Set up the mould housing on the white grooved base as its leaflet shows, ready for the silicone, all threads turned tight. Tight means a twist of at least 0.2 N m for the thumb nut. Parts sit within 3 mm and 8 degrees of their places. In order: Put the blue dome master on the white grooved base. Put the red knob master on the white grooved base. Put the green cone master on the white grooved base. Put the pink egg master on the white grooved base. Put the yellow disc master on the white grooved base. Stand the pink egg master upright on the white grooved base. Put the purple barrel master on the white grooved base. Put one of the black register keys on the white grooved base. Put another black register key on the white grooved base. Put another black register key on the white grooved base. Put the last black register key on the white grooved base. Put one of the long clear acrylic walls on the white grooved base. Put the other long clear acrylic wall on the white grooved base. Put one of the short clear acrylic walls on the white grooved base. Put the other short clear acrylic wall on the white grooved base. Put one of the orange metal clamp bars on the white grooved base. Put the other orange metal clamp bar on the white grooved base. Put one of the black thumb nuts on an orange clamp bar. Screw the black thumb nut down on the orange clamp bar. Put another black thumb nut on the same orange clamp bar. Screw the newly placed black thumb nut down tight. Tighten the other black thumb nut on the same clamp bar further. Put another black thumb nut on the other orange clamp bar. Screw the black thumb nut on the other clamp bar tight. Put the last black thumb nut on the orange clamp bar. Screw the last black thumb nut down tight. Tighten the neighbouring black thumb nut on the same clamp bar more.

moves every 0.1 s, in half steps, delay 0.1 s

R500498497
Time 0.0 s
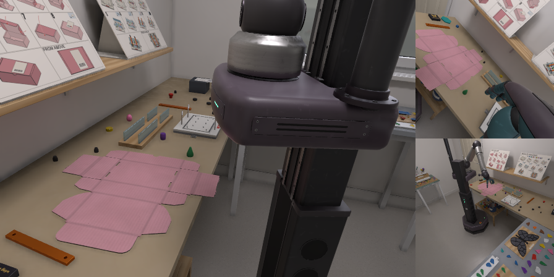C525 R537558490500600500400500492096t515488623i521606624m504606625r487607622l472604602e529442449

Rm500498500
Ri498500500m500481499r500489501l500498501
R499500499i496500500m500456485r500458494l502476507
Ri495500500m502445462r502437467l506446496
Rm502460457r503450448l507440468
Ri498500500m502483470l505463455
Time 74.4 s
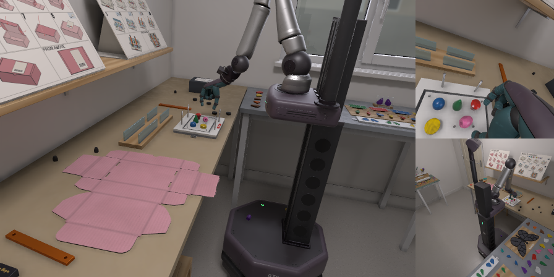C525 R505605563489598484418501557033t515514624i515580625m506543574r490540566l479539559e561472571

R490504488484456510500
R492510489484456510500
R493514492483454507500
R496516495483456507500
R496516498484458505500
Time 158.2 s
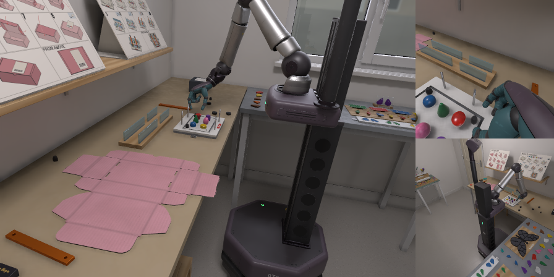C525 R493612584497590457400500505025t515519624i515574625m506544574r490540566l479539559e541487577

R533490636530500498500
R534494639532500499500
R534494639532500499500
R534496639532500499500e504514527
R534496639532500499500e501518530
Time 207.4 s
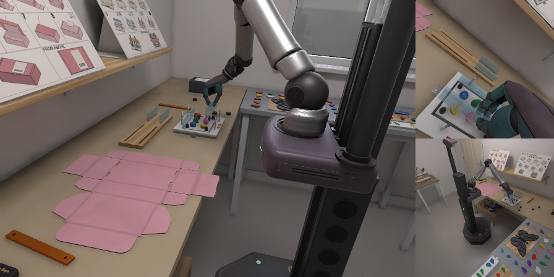C525 R510600551500600499402500522001t515536624i523553625m506552625r490543556l478542551e526490484

R509536500
R503520499
hold
R501500498t500514495i499494498
hold
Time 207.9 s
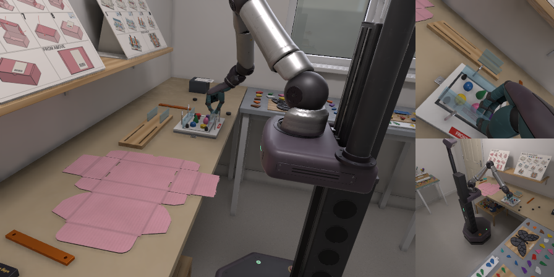C525 R512608552500600499402500522001t515536624i523553625m506552625r490543556l478542551e526494489

hold
hold
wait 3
R504502497503498508500
R508508497505494516500
R513514497507492522500
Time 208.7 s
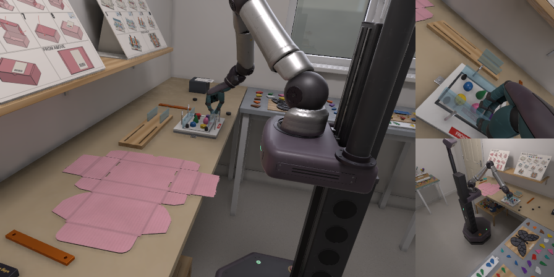C525 R512608552499600500402499522001t515536624i524553625m506552625r490543556l478542551e526494489

R513518497508492524500
R510520498507494522500
R506520497504496518500
R504518497m500491495
R502512496
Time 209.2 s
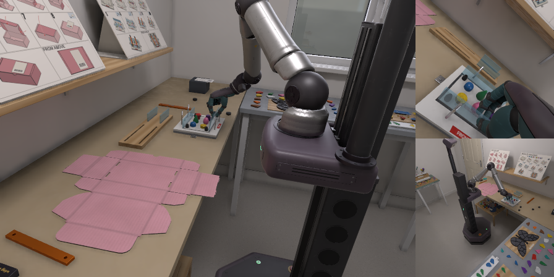C525 R513612552483599504403483517001t515536624i524553625m506552625r490543556l478542551e532498497

R504508497
R506502497
R509500496501500498500
R507498495500500496500
R505498496500500491500
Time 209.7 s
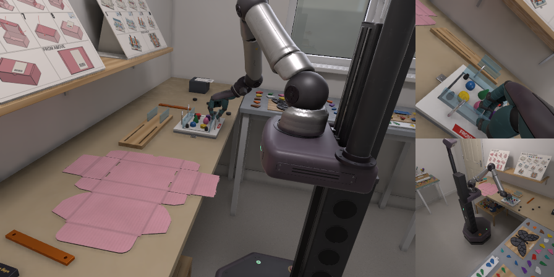C525 R514614551483598504403482517001t515536624i524553625m507552625r490543556l478542551e532498497

R500498496500500487500
R494500495500502482500
R488502492501502480500
R484502492499502479500
R486502493498500481500
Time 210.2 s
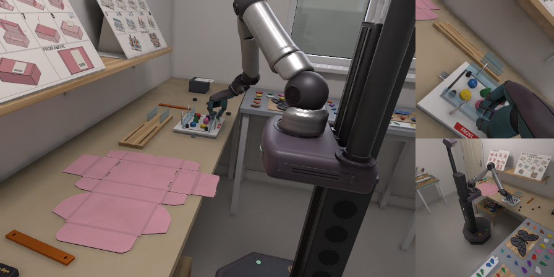C525 R513614551493600505402492517001t515536624i524553625m507552625r490543556l478542551e528497493

R489502494497500489500
R496504495496498495500
R498504499494500499500
R502506501
R500504500495500502500
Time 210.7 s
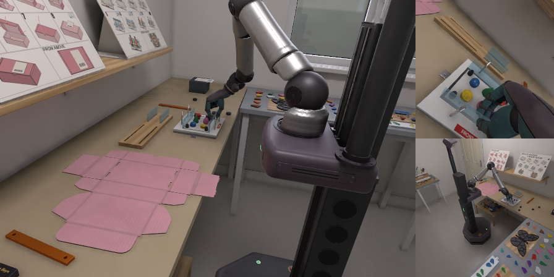C525 R512615551500600502402499517001t515536624i524553625m507552625r490543556l478542551e526498492

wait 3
Rt500512496i499496498m499494497
Rt500504499i500499499m500498499
Rt500499500i500501500m500501500
Rt500497500i500503500m500503500
Rt500495500i500505500m500505500
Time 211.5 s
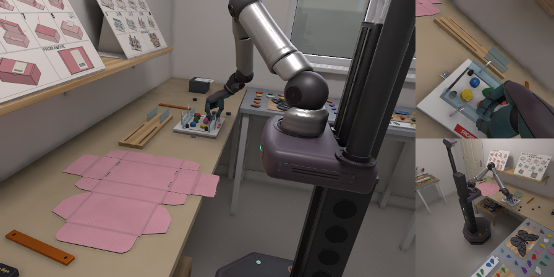C525 R512615551499600500402499517004t514534624i524554625m507553625r490543556l478542551e526498493

Rt501486500i500516500m500517500r500498504l500499504
Rt501491500i500513500m500515500l500499503
Rt500496500m500510500r500498507l501498506
Rr500499504
Rm500503501r500500504l500500503
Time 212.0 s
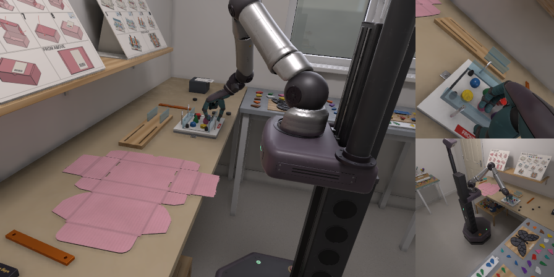C525 R512615551499600500402499517029t515524624i524569625m507568624r490541562l478539556e526498493

Rr500500502l500500502
R501498498r500500502
R501494498m500503501r500500502
R501482498l501500501e495492488
R498464499m500502501
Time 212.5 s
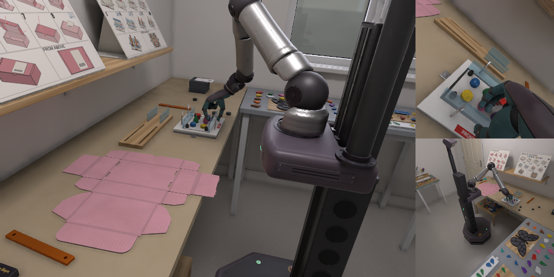C525 R512615551499600500402499517029t515525624i524569625m506569625r490541565l478539559e526498493

R478448502m500500501r500499500
R454438506500502500500m500499500
R418446511
R392462516501504498500m500499499
R374476518e453516473
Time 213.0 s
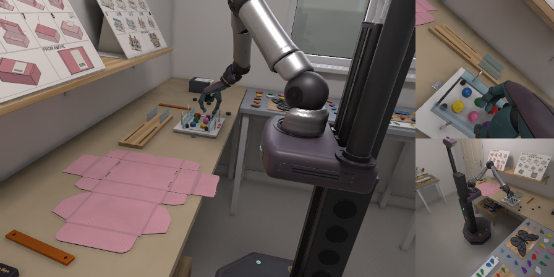C525 R503605552499600500402499518030t515525624i524569625m506570626r490540566l479539560e523494486

R366484519500504500500e448528480
R365488518500504500500e447534484
R366490519500504500500e450538488
R371492519e454542490
R379494516502504501500e455548495
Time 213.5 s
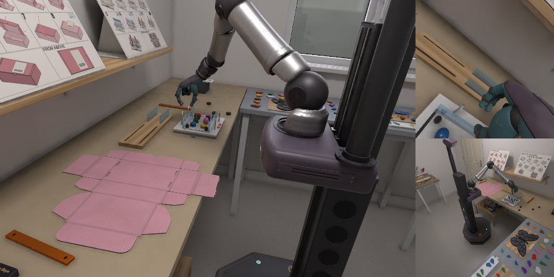C525 R475602557500600500402500521030t515525624i524569625m506569625r490540566l479539560e512501483

R396504514
R416514510
R444524507500502500500
R467528503
R486520502
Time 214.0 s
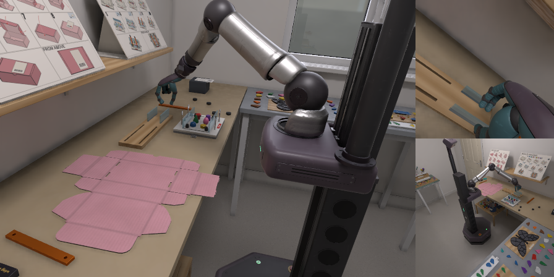C525 R457604559500600500403500522030t515525624i524569625m506569625r490540566l479539560e507509483

hold
R500502500
hold
hold
hold
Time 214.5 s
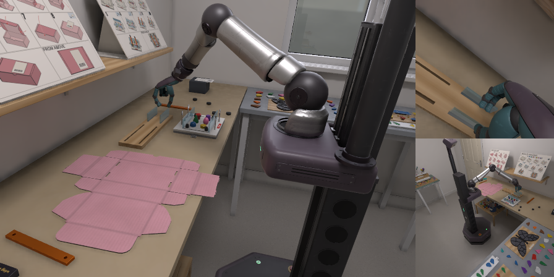C525 R455607560500600500403500523030t515525624i524569625m506569625r490540566l479539560e506511484

R503512499t500504500i500497500m500495500
R504526500
R504538500t500504500m500495500
R504542500t500503500i500497500m500495500
R504536500t500503500m500495500
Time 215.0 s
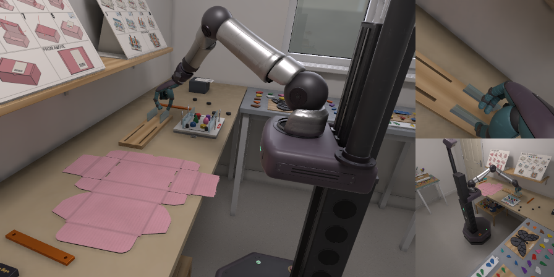C525 R455612560500600500403501523020t515529624i524565625m506563625r490540566l479539560e506514486

R504530500t500503500i500497500m500495500
R503520499t500503500i500497500m500495500
Rt500503500i500497500m500495500
Rt500504500i500497500m500495500
Rt500504500i500497500m500495500
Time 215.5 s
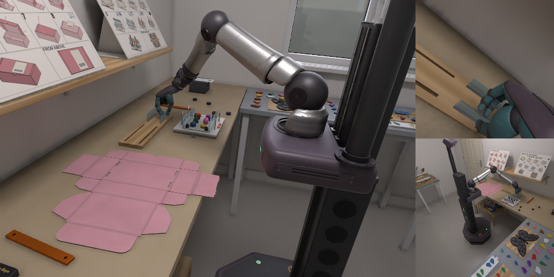C525 R455617560500600500403500523010t515533624i524561625m506556625r490540566l479539560e506516487

Rt500504500i500497500m500495500
Rt500499500i500496500m500500499
Rm500500499
Ri500496501
Ri500496500
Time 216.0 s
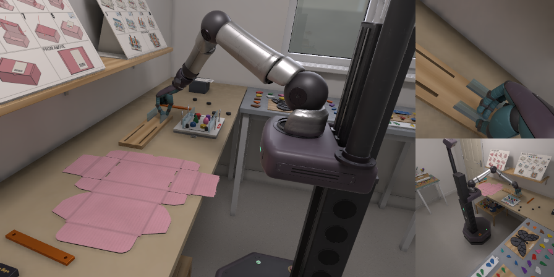C525 R455617560500600500403500523006t515534624i524556625m507554625r490540566l479539560e505516487

Ri500495500
Rt500505499i499498499m499498499
Rt501512497i498496498m499495498r500501498l500500498
Rt502517494i498494496m499492496r500500497
R503496499t502516494i498492496r500500497l501500497
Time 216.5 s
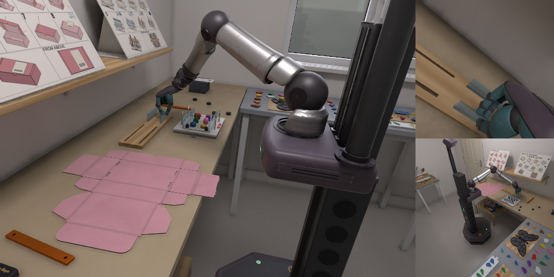C525 R455617560500600500403500523002t515536624i523553625m506553625r490540565l479539559e505516487

Rm500491496r500500497
Ri498492497r500500497l501500498
Rr500500497l500500498
Rr500500497l500500498
R501494498
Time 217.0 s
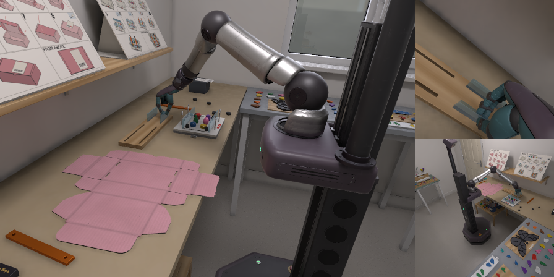C525 R456616560500600500403500523001t515537624i523553625m507553625r491540560l479539555e506516488

R501478498t501515495r500501497l500501498
R502460496500496500500e499484488
R504444497500484500500e506480492
R505436494500472500500i499493498r499501499l500501498e511482501
R511436492500460500500e518484509
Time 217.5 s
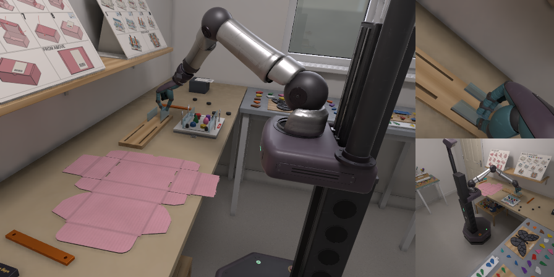C525 R456610560500600500402500518001t515536624i523553625m507552625r491541557l479540552e506514486

R517436489500454500500
R525440482500450500500r500502499
R533446476499450502500
R540454471499448502500
R544460467500448500500
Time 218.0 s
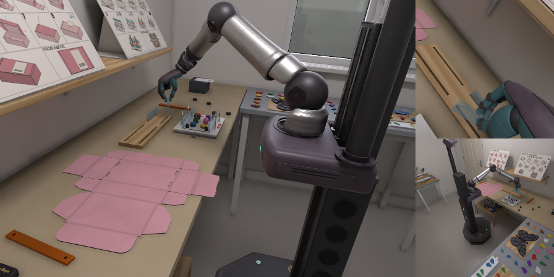C525 R460598557500600500401500485001t515536624i524553625m507552625r490543556l478541551e510510489

R549470462500448500500
R550476460498450499500
R554484461498450499500e511490501
R555488459498450499500e507492499
R555492459500450500500e505492498
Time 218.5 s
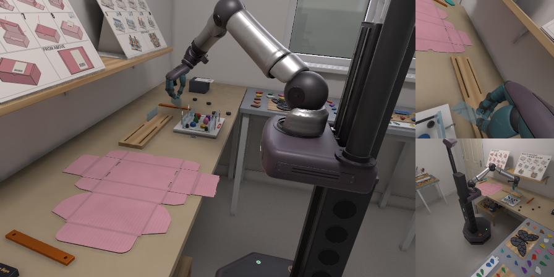C525 R471593549500600500415500447001t515536624i524553625m507552625r490543556l478541551e515505490

R553494458500450500500e505490498
R555496459500448500500e505490498
R555496459498448499500i499494497m498491495l500501500e505490496
R555498459498448499500e503490495
R555500459498450499500e500490491
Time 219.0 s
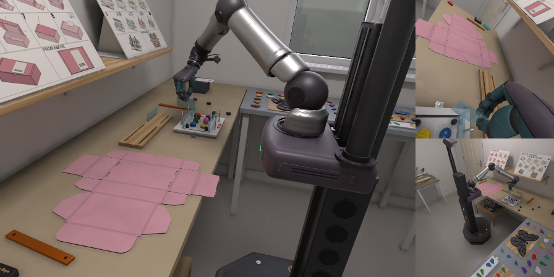C525 R482592541500600500440500420001t515536624i524553625m506552625r490543556l478542551e516503489

R552506460498450499500
R549512462500452500500
R541520469500458500500
R531524475500464500500
R520528483500474500500
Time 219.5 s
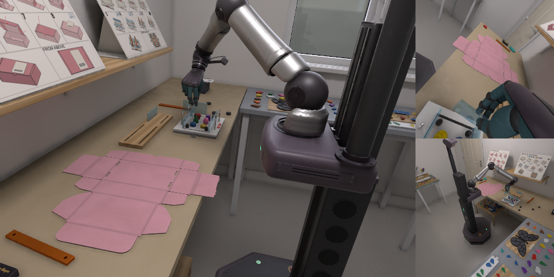C525 R492595534500600500469500405001t515536624i524553625m506552625r490543556l478542551e516501487

R511530492500482500500
R506522497500490500500
hold
hold
hold
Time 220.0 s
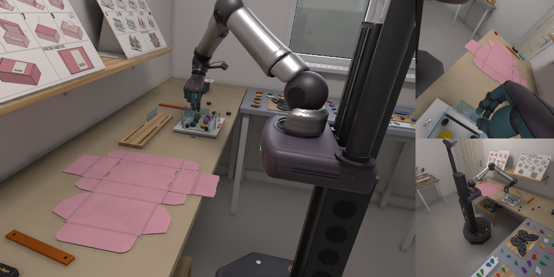C525 R493599533500600500478500403001t515536624i524553625m506552625r490543556l478542551e515503488

R501502498497498496500
R501508498497496494500
R501514498
R501516498
R498512499
R496506500
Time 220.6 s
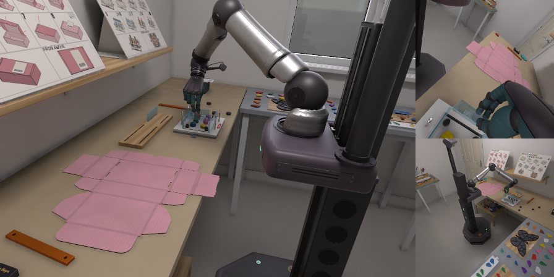C525 R493601533503600498479499402001t515536624i524553625m506552625r490543556l478542551e514506489

R496508500499500502500
R501512498501500503500
R505520496506500505500e495500493
R509528491514500507500
R505532487523498503500
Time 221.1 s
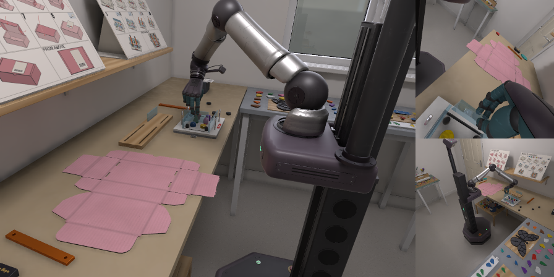C525 R492605533501600500479500402001t515536624i524553625m506552625r490543556l478542551e513506489

R504536484530498498500
R498534483534500495500
R498532483533500492500i498495498
R500522487525500495500
R502514492
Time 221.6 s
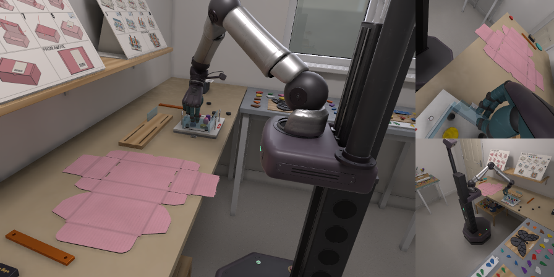C525 R492612531502598518480518404001t515536624i524553625m506552625r490543556l478542551e510502481

R501506494
R499502493
R498500490497500501500
R500500491495500502500
R503498499487500503500
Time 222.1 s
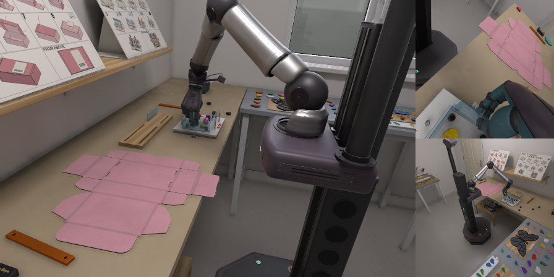C525 R492614530503597524480524405001t515537624i524553625m506552625r490543556l478542551e509501478

R503500506479500505500
R506500514472500506500e509538552
R507504517469500507500e513546558
R506506519471500508500e512548556
R505508516477500506500
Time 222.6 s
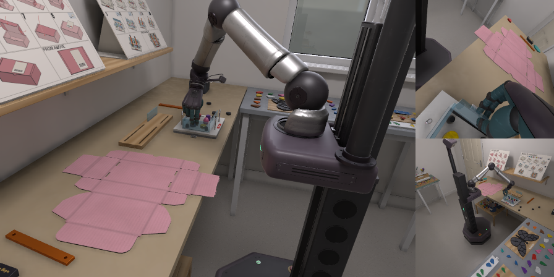C525 R493613530500599510480510403001t515537624i524553625m506552625r490543556l478542551e510506485

R505510512484500505500
R503510506
hold
hold
hold
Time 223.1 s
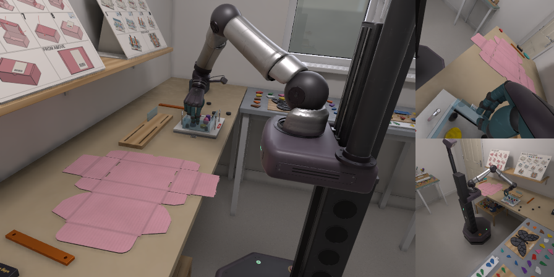C525 R493614533497600499480499402001t515536624i523553625m506552624r490543556l478542551e513511492

R501504498
R501496498
R501482498
R501468498
R501452498
R501444498
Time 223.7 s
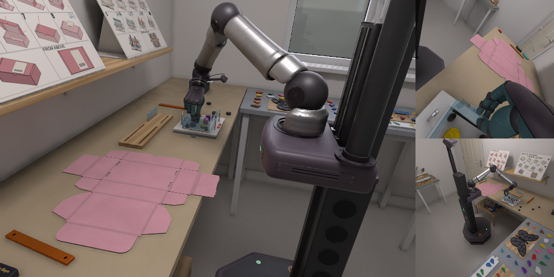C525 R493611533497600499480498402001t515536624i524553625m506552624r490543556l478542551e513510492

R501444498
R501448498
R501460498
R501472498
R501484498t500516494
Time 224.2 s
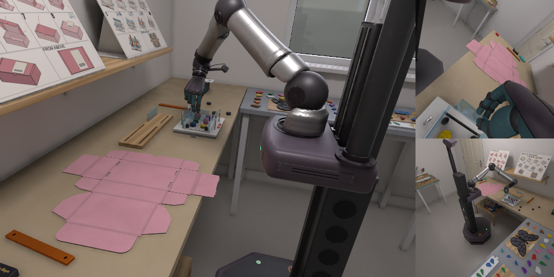C525 R493601533497600499480499402001t515536624i524553625m506552624r490543556l478542551e515504489

hold
hold
hold
hold
hold
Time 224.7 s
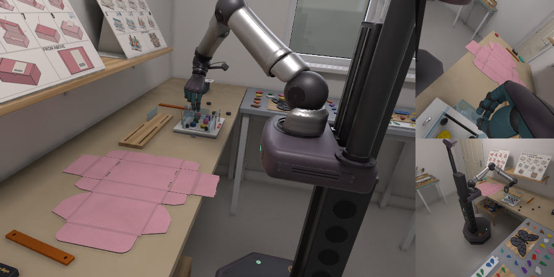C525 R493599533497600499480498402001t515536624i524553625m506552624r490543556l478542551e516503489

R501504498502496492500
R502510496504492484500e475520492
R502516496e475522492
R502518496
R500512500
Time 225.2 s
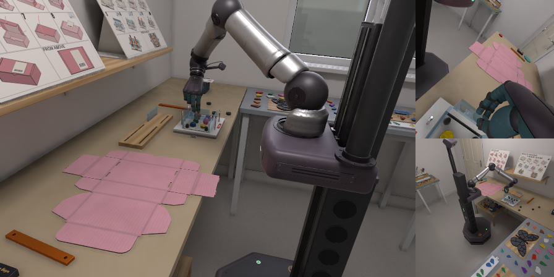C525 R493602532504600500483501401001t515536624i524553625m506552624r490543556l478542551e512506487

R496508500
R496508500
R499512497502500501500
R505520496508500506500
R509528491514500507500
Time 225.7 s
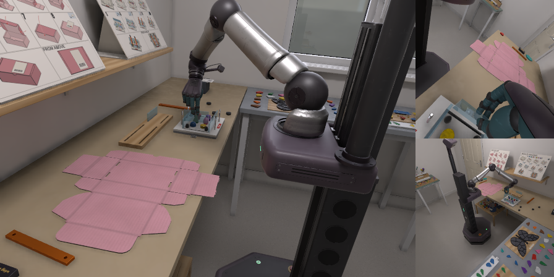C525 R492604533504600502483502401001t515536624i524553625m506552624r490543556l478542551e512507488

R506534488522498505500
R503536486530498498500
R498534483534500495500
R498530483535500493500
R500522487525500495500
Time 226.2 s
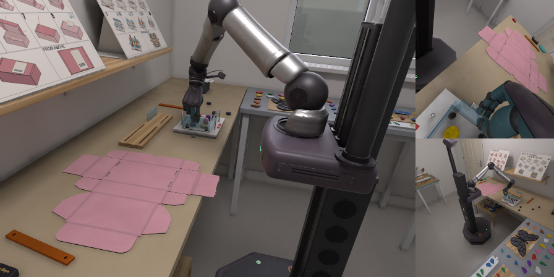C525 R493612531504598521484522404001t515536624i524553625m506552625r490543556l478542551e509502480

R502516492i499495498
R501508494
R499502493
R498500490497500501500e494502495
R500498491495500502500
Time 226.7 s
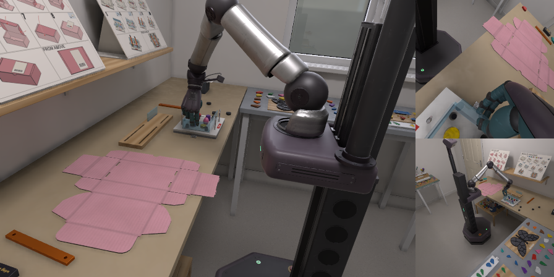C525 R493614530505596527484528405001t515537624i524553625m506552625r490543556l478542551e508501477

R503500499487500503500
R503500506479500505500
R504502513472500506500
R507502517469500507500
R506502519471500508500
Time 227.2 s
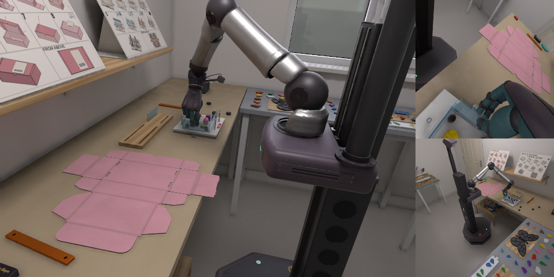C525 R493614530503599515484516403001t515537624i524554625m506552625r490543556l478542551e509504482

R505504516477500506500
R505504512485500503500
R503502506492500503500
hold
hold
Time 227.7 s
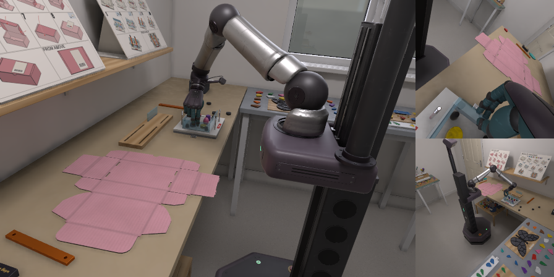C525 R493615532499600502484501401001t515537624i524554625m506552625r490543556l478542551e512511491

hold
Rt500511496i499496499m499493496
Rt500504499i500499500m500497499
Rt500499500i500501500m500501500
Rt500497500i500503500m500503500
Rt500496500i500505500m500505500
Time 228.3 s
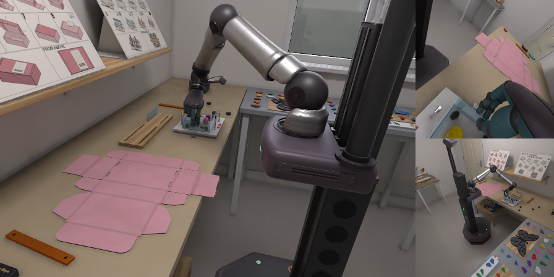C525 R493615532499600502484501401004t515535624i524555625m506553625r490543556l478542551e512511491

Rt500487500i500515500m500517500r500498504l500498503
Rt500490500i500513500m500514500r500499504l500499503
Rt500494500r500498507l501498505
Ri500502500r500499504l501499503
Rr500500503l500500502
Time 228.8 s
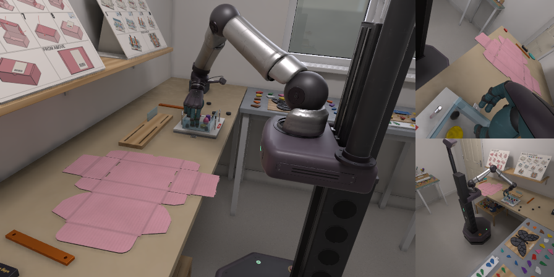C525 R493615532499600502484502401030t514524624i524569625m506569625r490541560l478540554e512511491

Rr500500502l500500502
Rr500500502
R501494498r500500502l500500502
R501480498500502500500r500500502
R501464498500506500500r500499501
R496450503500516500500e506474488
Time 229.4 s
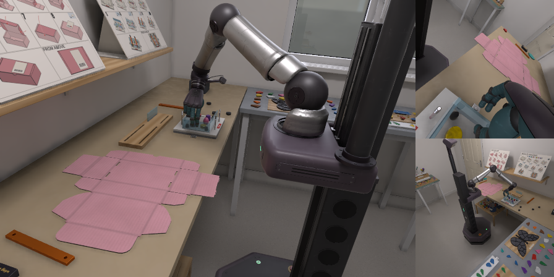C525 R493614532499600502483501401030t515524624i524569625m506569625r490541566l478540558e512511491

R490446506500526500500l501499501
R477448513500536500500
R465452520500544500500
R455462526500548500500
R448470531500548500500
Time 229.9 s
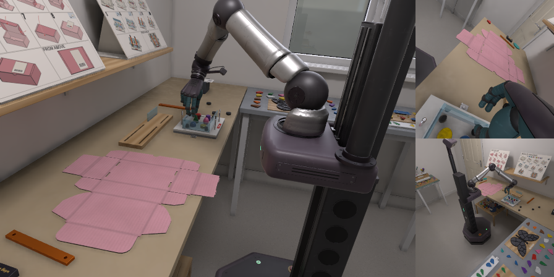C525 R489603535500600502462502408030t515524624i524569625m506569625r490540566l479539559e514505489

R443480531500548500500
R441486532500548500500
R441490532499548502500e492514503
R441494532499548502500
R442496533499548502500
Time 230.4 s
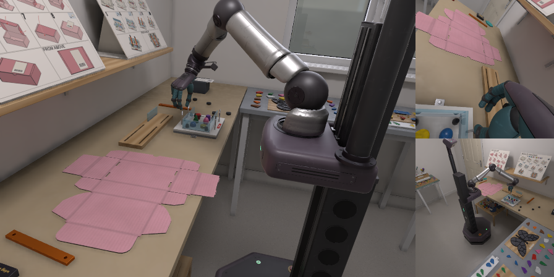C525 R477600542501600501432501426030t515524624i524569625m506569625r490540566l479539559e514506490

R440498534500548500500
R441498535502548501500
R440500534502548501500
R442500533502548501500
R441500535499548502500
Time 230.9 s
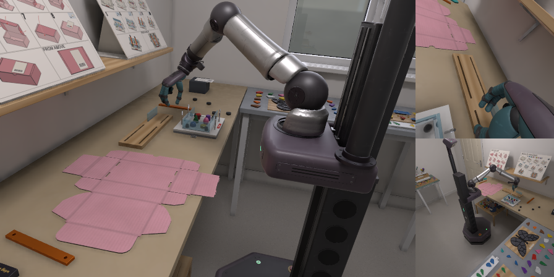C525 R463600550501600500410501457030t515524624i524569625m506569625r490540566l479539559e512510490

R441500535499548502500
R440500534501548503500e476522490
R441502532502548501500
R441504530502548501500
R445506532502548501500
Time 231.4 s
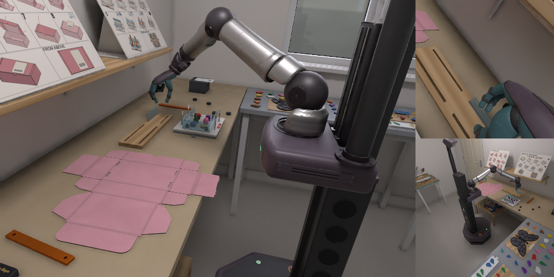C525 R452601557501600500401501487030t514524624i524569625m506569625r490540566l479539559e508514489

R449512530502544501500
R458516525502540501500
R467522517502532501500
R479524510502526501500
R490524506500518500500
